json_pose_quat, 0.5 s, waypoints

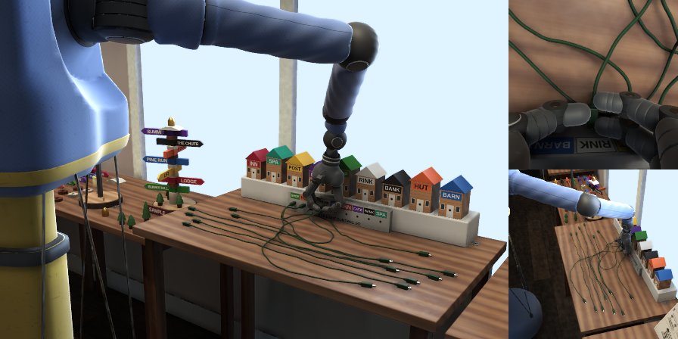R 782 -563 37, 8 15 -98, 29 94 17, 3, tips 0 -14 159, 15 10 161, -15 13 161. Base. Camera -1038 -844 649, 93 27 -25, 28 -96 0
{"arm": {"position": [0.782, -0.563, 0.037], "rotation": [0.028, 0.152, 0.985, 0.083], "gripper": 0.003, "thumb": [0.000, -0.014, 0.159], "index": [0.015, 0.010, 0.161], "middle": [-0.015, 0.013, 0.161]}, "base": [0.000, 0.000, 0.000]}

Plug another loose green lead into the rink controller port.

{"arm": {"position": [0.787, -0.564, 0.036], "rotation": [0.029, 0.153, 0.984, 0.087], "gripper": 0.000, "thumb": [0.000, -0.001, 0.149], "index": [0.015, -0.001, 0.153], "middle": [-0.015, 0.000, 0.153]}}
